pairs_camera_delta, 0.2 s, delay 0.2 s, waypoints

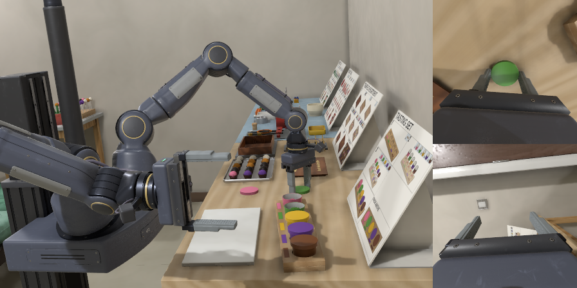R 17 80 801, 96 -2 -30, 9 97 22, 110. L 270 140 1536, 9 97 23, -78 21 -58, 60. Base. Camera 520, -9 -97 -22

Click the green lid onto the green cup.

R: position x=+0 y=+0 z=+0 | L: position x=-1 y=-8 z=-2 rotation rx=-0.4 ry=-0.3 rz=-0.2 grip=-9 | base forward=+0 left=+0 turn_left=+0.0
